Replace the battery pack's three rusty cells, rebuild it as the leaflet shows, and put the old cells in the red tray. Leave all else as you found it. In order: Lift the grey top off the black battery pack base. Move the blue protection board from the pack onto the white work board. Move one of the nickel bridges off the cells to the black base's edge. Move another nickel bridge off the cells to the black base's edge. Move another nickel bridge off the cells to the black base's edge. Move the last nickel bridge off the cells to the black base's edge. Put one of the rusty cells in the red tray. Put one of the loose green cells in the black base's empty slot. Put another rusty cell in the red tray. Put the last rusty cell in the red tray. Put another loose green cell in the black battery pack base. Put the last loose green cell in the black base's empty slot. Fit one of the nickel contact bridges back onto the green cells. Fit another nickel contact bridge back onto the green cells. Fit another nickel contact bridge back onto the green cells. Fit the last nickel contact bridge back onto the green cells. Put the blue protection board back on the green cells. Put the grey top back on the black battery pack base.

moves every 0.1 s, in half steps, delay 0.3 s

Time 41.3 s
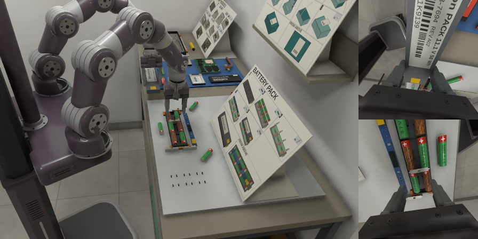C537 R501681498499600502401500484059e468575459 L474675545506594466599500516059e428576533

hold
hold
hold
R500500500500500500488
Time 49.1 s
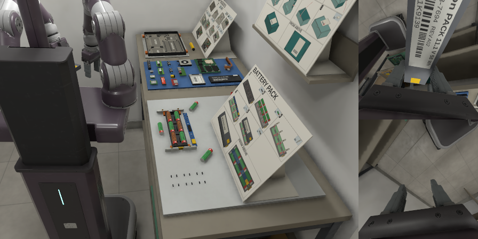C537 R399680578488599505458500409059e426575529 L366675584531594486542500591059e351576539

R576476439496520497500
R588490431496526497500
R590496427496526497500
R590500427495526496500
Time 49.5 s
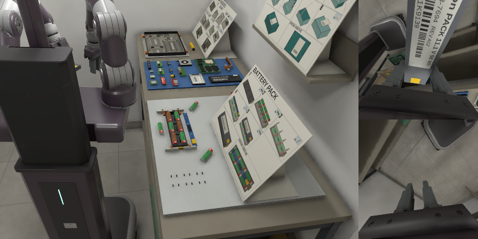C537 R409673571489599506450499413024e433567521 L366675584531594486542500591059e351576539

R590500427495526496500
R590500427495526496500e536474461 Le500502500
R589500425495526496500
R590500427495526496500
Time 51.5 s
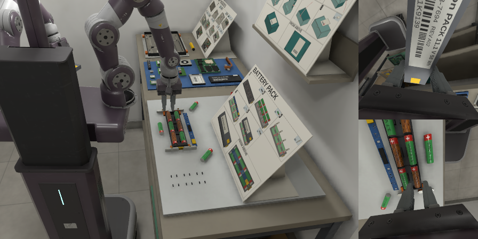C537 R495680502499600501401499484024e469559490 L367675584531594486542500591059e351577539

hold
hold
hold
R496510497
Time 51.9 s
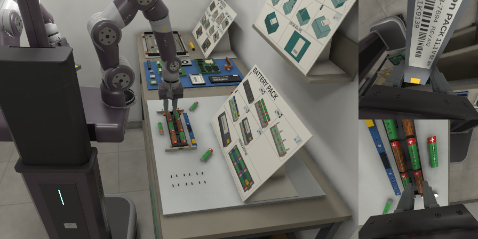C537 R496681501500600500401500485024e470560491 L367675584531594486542500591059e351577539

R494520497e521508509
R495526496e534512513
R498528496e534514513
R501518497e520512508
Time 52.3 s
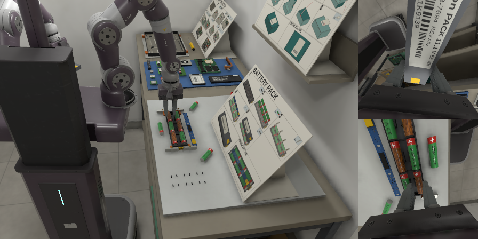C537 R495684501500600500401500484024e472561492 L367675584531594486542500591059e351577539

Re504504503
R499498498
hold
hold
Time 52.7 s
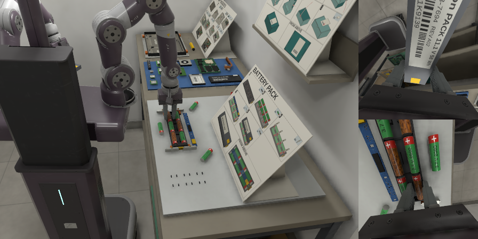C537 R495688501500600500401500484024e477563493 L367675584531594486542500591059e351577539

hold
hold
R497498499
hold
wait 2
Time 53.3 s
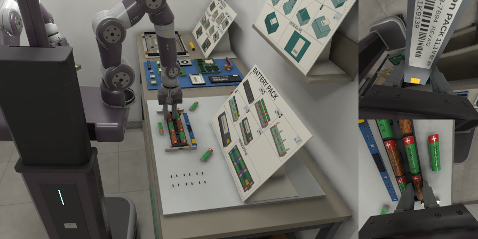C537 R495688501500600500401500484024e477563493 L367675584531594486542500591059e351576539

R499500498500500500488
hold
hold
hold
R499486498
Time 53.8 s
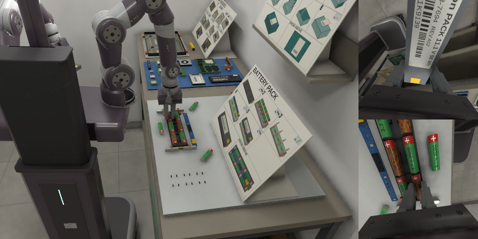C537 R495688501500600500401500484017e477563494 L367675584531594486542500591059e351576539

R499462498
R508450502492500502500
R522456507479500507500
R548464517472500508500
R572466534474500507500
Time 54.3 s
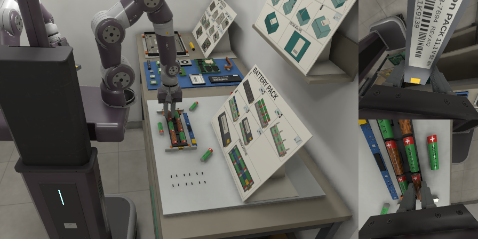C537 R495683501500600500401500485017e472559492 L367675584531594486542500591059e351576539

R587470549482500505500
R590476558490500503500
R589484566498500501500
R588488571506500499500
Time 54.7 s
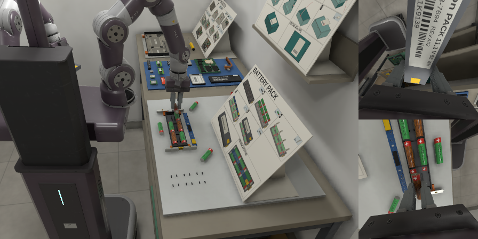C537 R506675506495598482401492485017e478561499 L367675584531594486542500591059e351576539

R585492575512500498500
R584498577517500498500
R588502575520500494500
R593506573523500492500
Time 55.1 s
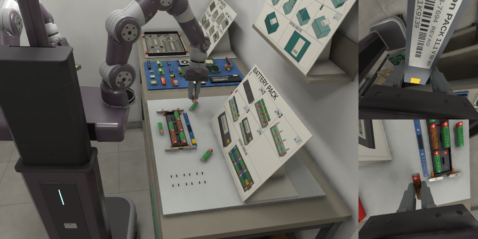C537 R525672520494598481401491486017e488567507 L367675584531594486542500591059e351576539

R598508565526500489500
R603508554525500487500
R609508539523500483500
R613508526519500481500
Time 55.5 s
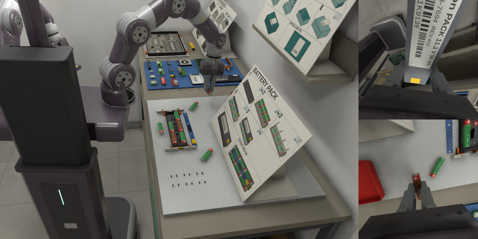C537 R543673535496600494401495485017e498575511 L367675584531594486542500591059e351576539

R618508512513500477500
R618510500507500471500
R604512492499502469500
R580514489492502468500
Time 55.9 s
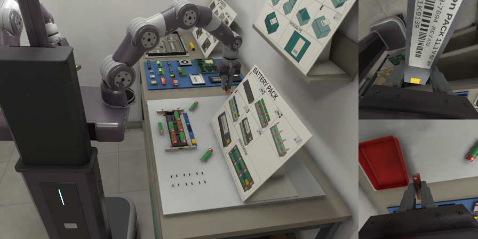C537 R566675543506599508401507485017e508586512 L367675584531594486542500591059e351576539

R552508491491502475500
R522502495
R505498497
R499498498499500498500
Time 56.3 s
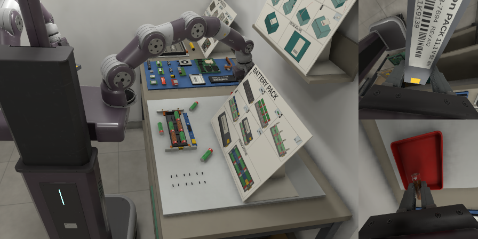C537 R585679542525597506405526485017e513594512 L367675584531594486542500591059e351576539

hold
hold
R502508490
R502520483502502499500
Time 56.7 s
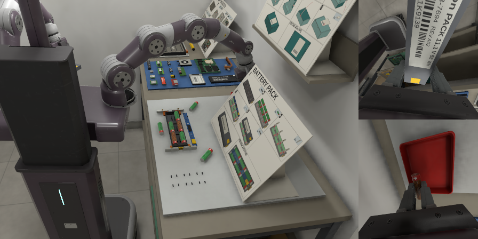C537 R587679542529596504406529485017e513595513 L367675584531594486542500591059e351576539

R503530485
R501532493
R499526498
R497518499
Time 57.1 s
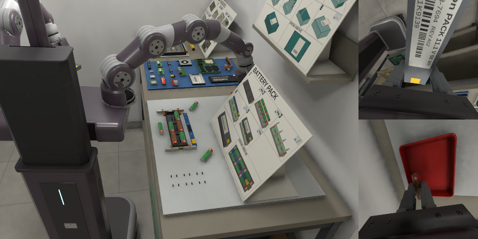C537 R588682540529596505405529486017e514597512 L367675584531594486542500591059e351576539

R497508499
hold
R496500497500500500500
hold
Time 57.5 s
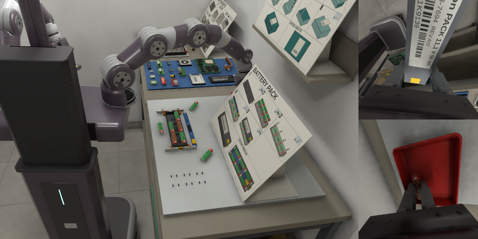C537 R588687540529596504406530486017e515600512 L367675584531594486542500591059e351576539

hold
R497500499501500502510
R497500499500500500507
R499500498500500500500
hold
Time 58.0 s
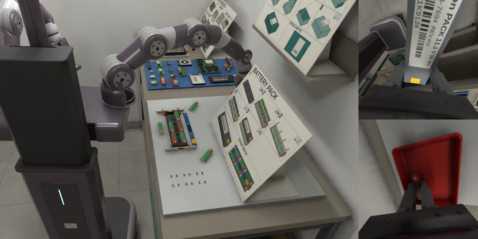C537 R588687540530595504406530486017e515600512 L367675584531594486542500591059e351576539

R498494496
R498482496
R497468499
R497458499
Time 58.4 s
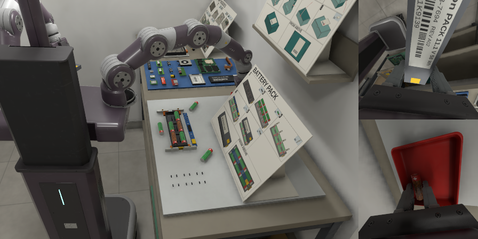C537 R588688540529596504406530486024e515600512 L367675584531594486542500591059e351576539

R494456497500502500512
R480460492496514502500
R458468486494528506500
R431476478491534505500
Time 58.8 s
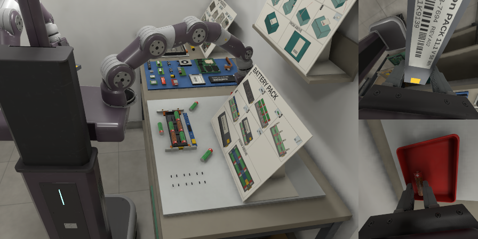C537 R588682540529595504406530486024e513595512 L367675584531594486542500591059e351576539

R408480472491534505500
R393484469493532504500
R386490468496528505500
R384496469498524505500
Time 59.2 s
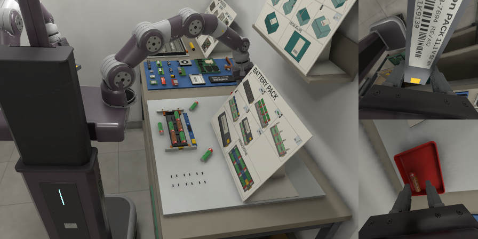C537 R578676537527596495404528502036e506585512 L367675584531594486542500591059e351576539

R383502472499522507500
R383506472504522512500
R383510472508520514500
R387514474512520518500
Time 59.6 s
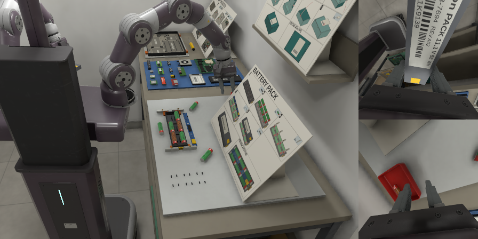C537 R555674531524596488406526520036e494573510 L367675584531594486542500591059e351576539

R396520479514522522500
R419524484515522524500
R442524490515520524500
R469514494511512517500
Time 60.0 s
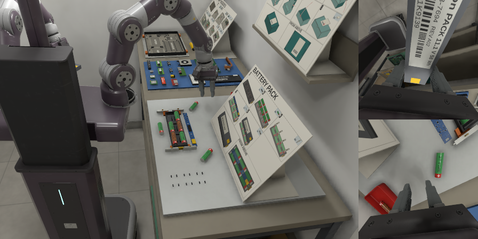C537 R532677526513599492408515535036e485567506 L367675584531594486542500591059e351576539

hold
hold
R497498499
hold
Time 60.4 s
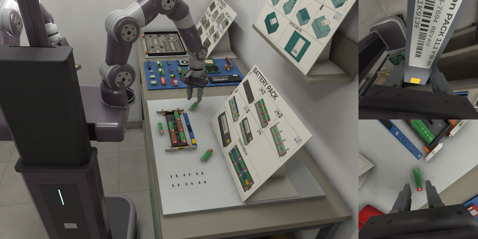C537 R522681524500600500411500546036e486567504 L367675584531594486542500591059e351576539

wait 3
R496498497
hold
hold
R499498498
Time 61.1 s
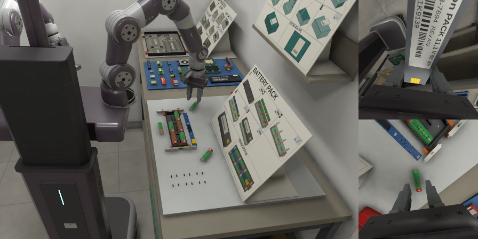C537 R522681524500600500411500546036e486567504 L367675584531594486542500591059e351576539

R499506498
R501520497
R500532496500502500500
R502534495
R500524496
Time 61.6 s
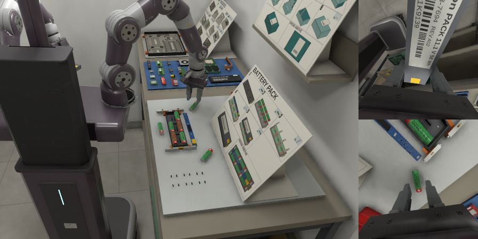C537 R522682524500600500411500546036e487569505 L367675584531594486542500591059e351576539

R499510498
hold
hold
R498498496500500500476
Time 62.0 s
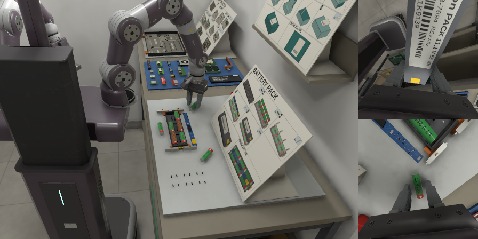C537 R522688524499600500411500546036e490572506 L367675584531594486542500591059e351576539

hold
hold
hold
R499494498
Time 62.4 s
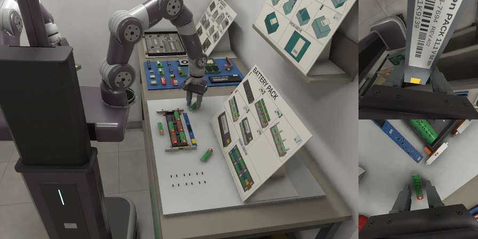C537 R522689524500600500411500546017e490572506 L367675584531594486542500591059e351576539

R499484498
R497472499
R497466499
R499468498
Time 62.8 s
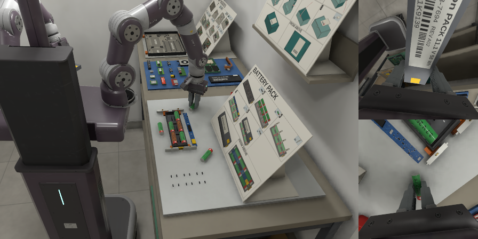C537 R522688524500600500411500546017e490571506 L367675584531594486542500591059e351576539

R499480498
hold
hold
hold
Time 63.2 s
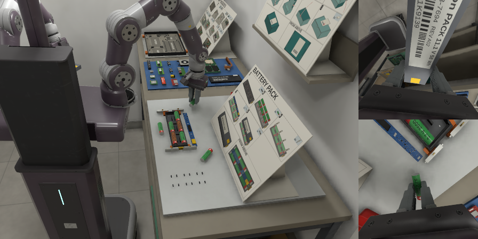C537 R522682524500600500411500546017e487568504 L367675584531594486542500591059e351576539

R491482491500522500500
R480470484500546500500
R471474475498566501500
R467486472499578503500
R467494472500582504500
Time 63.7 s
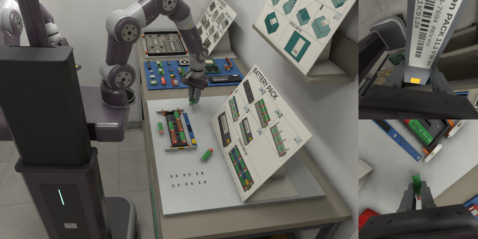C537 R521680523500600500417500555017e484566503 L367675584531594486542500591059e351576539

R466498470500582504500
R466498470498584505500
R466498470500584504500
R467496472499584503500
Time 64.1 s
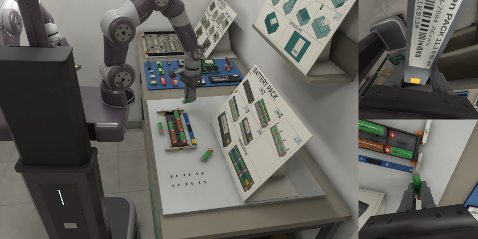C537 R515677518498600500458499591017e480563499 L367675584531594486542500591059e351576539

R466498470499584503500
R467496472500582504500
R467498472502582504500
R467498472502582504500
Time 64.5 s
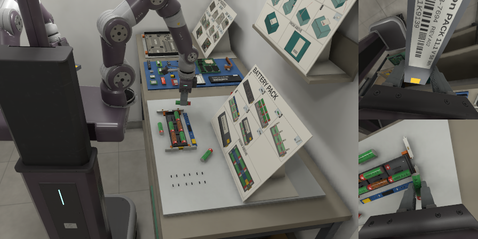C537 R508677512496600502518499598017e477560495 L367675584531594486542500591059e351576539

R469498471502584504500
R469498471501584502500e487486484 Le500502500
R469502471501580502500
R472512474501570502500
